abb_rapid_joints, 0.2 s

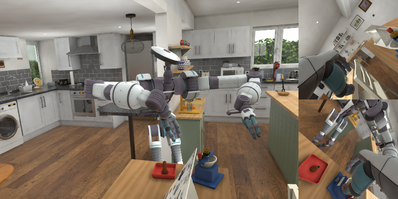R joints 127 49 -105 100 -45 71 67, 662 -130 245, 29 27 -92, -82 56 -9, 44, tips 21 26 153, 34 90 154, 9 90 154. L joints 125 73 -113 123 17 -37 62, 745 299 230, 57 7 -82, -75 44 -49, 45, tips 22 -25 153, 34 -91 154, 9 -91 155. Torso joints 482. Base. Camera 1728 -460 691, -96 18 -20, 19 98 -5
T_ROB_R: MoveAbsJ [127.3,49.0,-105.1,100.2,-44.8,71.0,67.2], vmax, fine, tool0;
T_ROB_R: g_MoveTo 44.1;
T_ROB_R: Set_thumb [20.7,25.7,153.2];
T_ROB_R: Set_index [33.8,89.9,154.4];
T_ROB_R: Set_middle [8.9,90.3,154.5];
T_ROB_L: MoveAbsJ [125.2,72.9,-113.3,123.0,16.5,-36.6,61.8], vmax, fine, tool0;
T_ROB_L: g_MoveTo 45.2;
T_ROB_L: Set_thumb [21.6,-25.1,153.2];
T_ROB_L: Set_index [33.7,-90.7,154.4];
T_ROB_L: Set_middle [9.5,-90.6,154.5];
Set_torso [482.1];
Set_base [0.0,0.0,0.0];

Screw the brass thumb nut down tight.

T_ROB_R: MoveAbsJ [126.3,54.1,-103.4,102.7,-46.0,73.7,58.3], vmax, fine, tool0;
T_ROB_R: g_MoveTo 44.2;
T_ROB_R: Set_thumb [21.0,25.9,153.2];
T_ROB_R: Set_index [33.8,90.7,154.4];
T_ROB_R: Set_middle [8.8,91.2,154.3];
T_ROB_L: MoveAbsJ [125.2,72.9,-113.4,123.0,16.7,-36.6,61.8], vmax, fine, tool0;
T_ROB_L: g_MoveTo 45.6;
T_ROB_L: Set_thumb [21.7,-24.9,153.2];
T_ROB_L: Set_index [33.7,-90.6,154.4];
T_ROB_L: Set_middle [9.5,-90.5,154.5];
Set_base [-0.1,-0.1,0.0];
